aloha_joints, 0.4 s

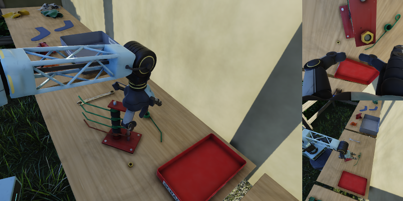R joints 7 17 28 84 -6 77 -19, 688 174 199, 5 5 -100, 76 65 7, 34, tips 0 -30 158, 30 119 162, 0 27 160, -30 124 158. Torso joints 200. Base. Camera 535 -294 716, 30 71 -64, 94 -33 9
[0.122, 0.293, 0.490, 1.472, -0.112, 1.348, -0.337, 0.22, 0.000, -0.030, 0.158, 0.030, 0.119, 0.162, 0.000, 0.027, 0.160, -0.030, 0.124, 0.158, 0.200, 0.000, 0.000, 0.000]

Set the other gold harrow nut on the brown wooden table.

[0.048, 0.299, 0.534, 1.333, -0.129, 1.504, -0.377, 0.22, 0.000, -0.030, 0.158, 0.030, 0.125, 0.157, 0.000, 0.027, 0.160, -0.030, 0.124, 0.157, 0.200, 0.000, 0.000, -0.001]
